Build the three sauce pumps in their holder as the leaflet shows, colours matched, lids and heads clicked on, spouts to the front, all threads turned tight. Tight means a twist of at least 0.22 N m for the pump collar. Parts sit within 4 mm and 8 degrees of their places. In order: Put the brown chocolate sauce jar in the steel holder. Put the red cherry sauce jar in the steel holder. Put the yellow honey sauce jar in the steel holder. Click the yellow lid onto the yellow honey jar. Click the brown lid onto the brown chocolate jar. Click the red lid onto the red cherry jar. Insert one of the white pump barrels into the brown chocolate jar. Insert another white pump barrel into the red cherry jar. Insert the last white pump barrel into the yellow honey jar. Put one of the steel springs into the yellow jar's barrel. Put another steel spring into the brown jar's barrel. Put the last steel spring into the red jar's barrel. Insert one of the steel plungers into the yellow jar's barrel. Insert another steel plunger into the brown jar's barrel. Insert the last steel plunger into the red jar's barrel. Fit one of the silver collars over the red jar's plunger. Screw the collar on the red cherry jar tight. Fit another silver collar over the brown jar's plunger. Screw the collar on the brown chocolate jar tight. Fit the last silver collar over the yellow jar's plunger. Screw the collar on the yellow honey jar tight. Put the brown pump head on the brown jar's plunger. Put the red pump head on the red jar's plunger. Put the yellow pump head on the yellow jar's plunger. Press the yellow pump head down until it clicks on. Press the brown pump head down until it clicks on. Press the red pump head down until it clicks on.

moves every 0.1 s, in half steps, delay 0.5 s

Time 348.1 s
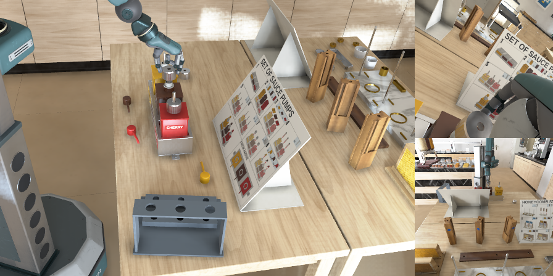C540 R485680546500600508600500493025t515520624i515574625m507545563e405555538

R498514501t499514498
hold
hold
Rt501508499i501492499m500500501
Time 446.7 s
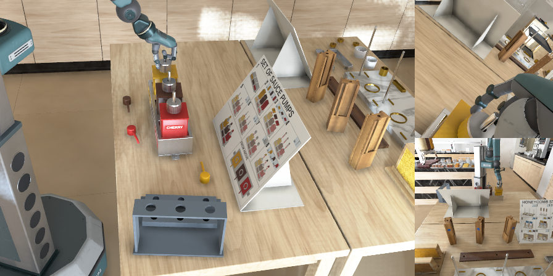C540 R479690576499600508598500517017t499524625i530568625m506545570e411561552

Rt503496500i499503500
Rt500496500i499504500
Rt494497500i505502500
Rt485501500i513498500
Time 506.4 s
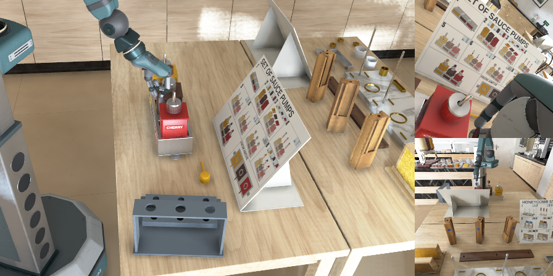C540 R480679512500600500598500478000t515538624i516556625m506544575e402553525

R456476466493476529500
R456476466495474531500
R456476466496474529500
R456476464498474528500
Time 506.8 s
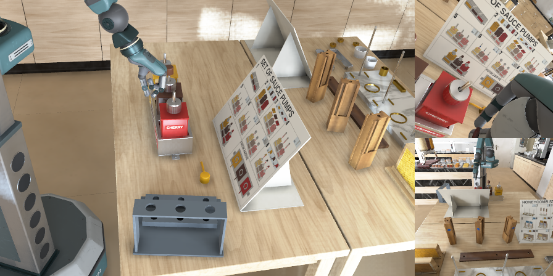C540 R473676508488599493599512488000t515538624i516556625m506544575e399551524

R456476464500474528500
R453478463503474529500
R453480463506472529500
R453480463508472528500
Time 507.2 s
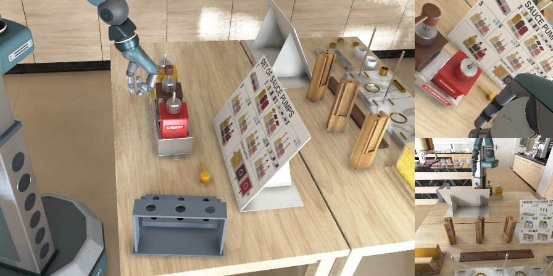C540 R464671501470594484595531504000t515538624i516556625m506544575e394549523

R451480463509474526500
R451482463512474527500
R452488465513474525500
R456492466517476523500
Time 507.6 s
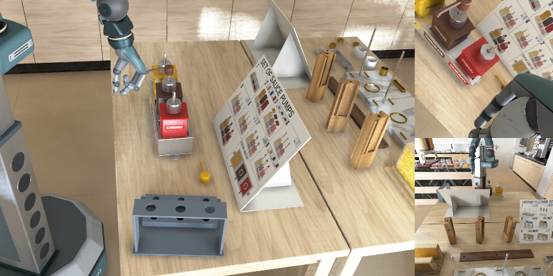C540 R454666494456586476584549521000t515538624i516556625m506544575e392548521

R464504473514480517500
R475512482510486512500
R488512492506494508500
hold
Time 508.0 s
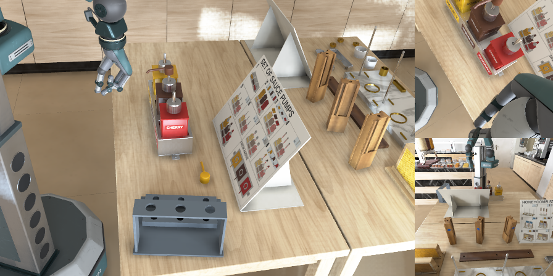C540 R444661486445579472568562540000t515538624i516556625m506544575e392548517

hold
hold
R494516508496496493500
R488536513493492485500
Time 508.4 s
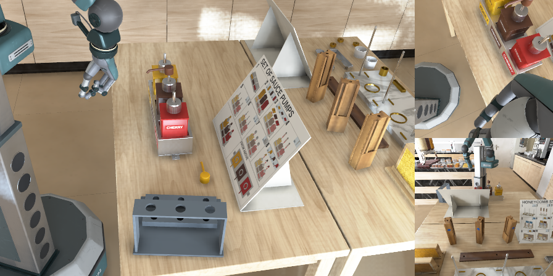C540 R436661480440574471553565555000t515538624i516556625m506544575e393551512

R480556520488488476500
R476570521484486472500
R472578523483486470500
R472580523483484470500
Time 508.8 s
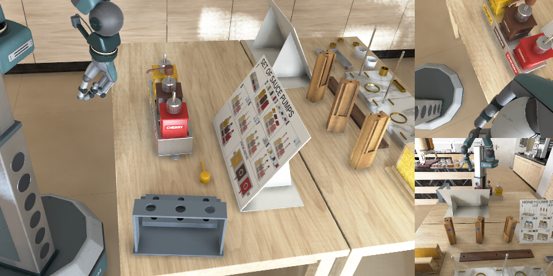C540 R435662480439574471552565556000t515538624i516556625m506544575e394551512

R475584523483484470500
R475592523481484469500
R478600521480484470500
R481606521481482471500
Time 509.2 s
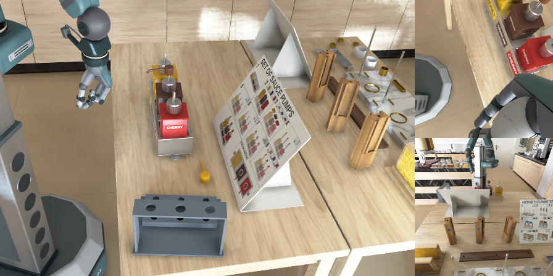C540 R432673483452579461557561555000t515538624i516556625m506544575e391549514

R484608519481484474500
R487610516482486476500
R490612513483486477500
R493614511485486482500
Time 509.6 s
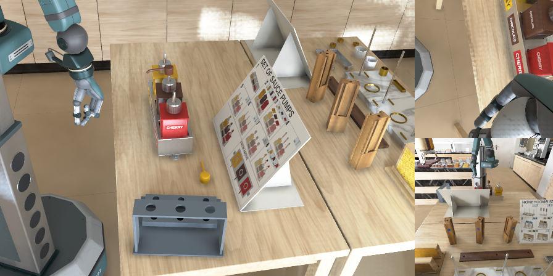C540 R428691487474581447563555554000t515538624i516556625m506544575e394551513

R495612510486488483500
R496608508486490483500
R495590507488492486500
R497566505491494489500
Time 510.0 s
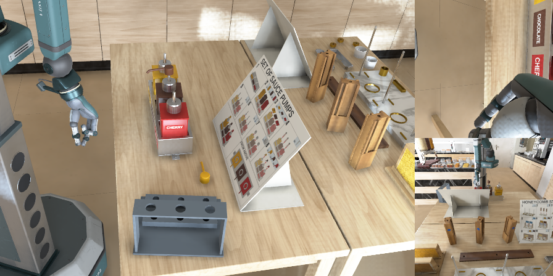C540 R425712489495576435567551554000t515538624i516556625m506544575e412568505

R501536504
R501514504
hold
hold
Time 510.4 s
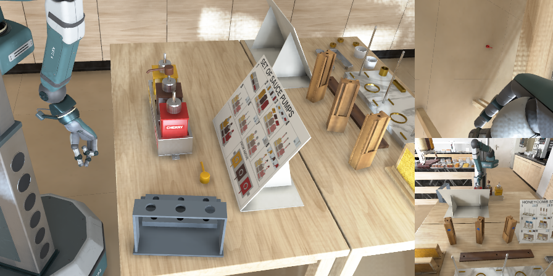C540 R424735490510568428569548555000t515538624i516556625m506544575e427599498

R500478500506506500500
R502454499511514501500
R506428495516522500500
R505416493520526502500
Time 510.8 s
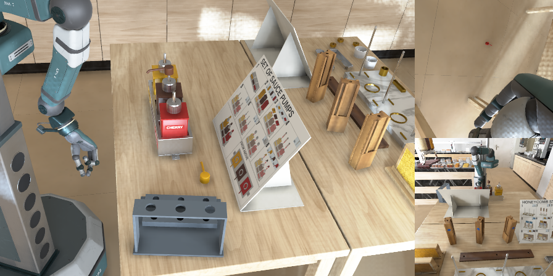C540 R424743491515565425569547554000t515538624i516556625m506544575e429612498

R504408492521528503500
R505406490521530503500
R505406490520532502500
R504408489518532500500
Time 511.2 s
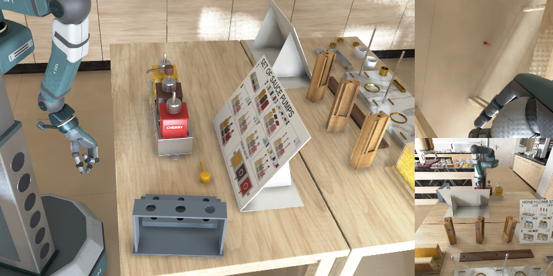C540 R424739491511567427572545553000t515538624i516556625m506544575e428606498

R504408489517532501500
R504410489517532501500
R502412490517534501500
R499412490517534501500
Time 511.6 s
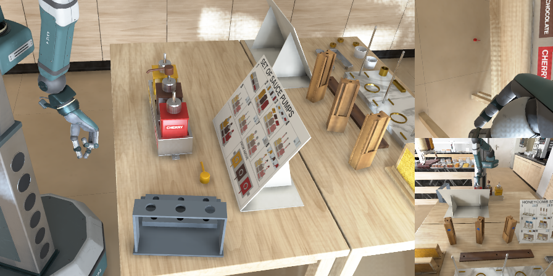C540 R425721490497577436581540544000t515538624i516556625m506544575e419580501

R498414491516534500500
R496416493514534498500
R494418492514534498500
R492418494513534497500
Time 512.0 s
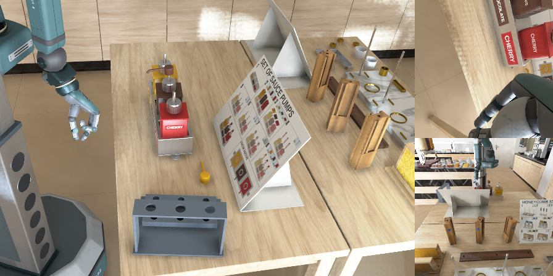C540 R425702489484585449589535529000t515538624i516556625m506544575e403559508

R489420496513534497500
R486420499512534495500
R483424501512534495500
R483432504510532494500
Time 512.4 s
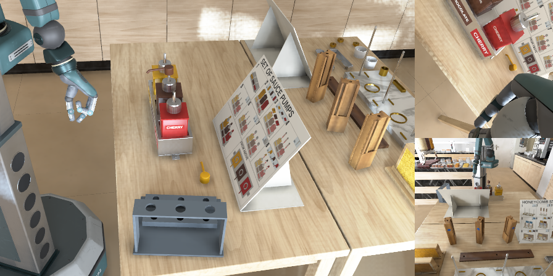C540 R424685488474590465594532511000t515537624i516556625m506544575e385545517

R484444503508526494500
R488460502505518496500
R493478501504510499500
hold
